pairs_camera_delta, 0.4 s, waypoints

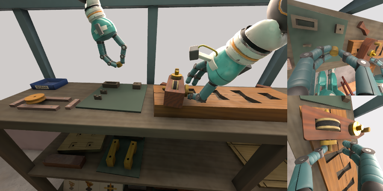R 155 -23 328, -17 38 91, 24 -88 41, 37, tips 0 -28 145, 12 26 146, -12 26 146. L -103 -139 420, 36 81 46, 93 -30 -19, 15, tips 0 16 145, 12 -17 146, -12 -16 146. Base. Head 33 28. Camera 224, 0 -88 -47

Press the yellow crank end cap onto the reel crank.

R: position x=+2 y=-7 z=+3 grip=-1 thumb thumb_x=+0 thumb_y=+0 thumb_z=+0 index index_x=+0 index_y=+0 index_z=+0 middle middle_x=+0 middle_y=+0 middle_z=+0 | L: position x=+20 y=+4 z=-16 rotation rx=+8.5 ry=+13.9 rz=-3.2 grip=-15 thumb thumb_x=+0 thumb_y=-7 thumb_z=-3 index index_x=+0 index_y=+4 index_z=-1 middle middle_x=+0 middle_y=+6 middle_z=-2 | base forward=+0 left=+0 turn_left=+0.0 | head pan=-0.1 tilt=+0.0
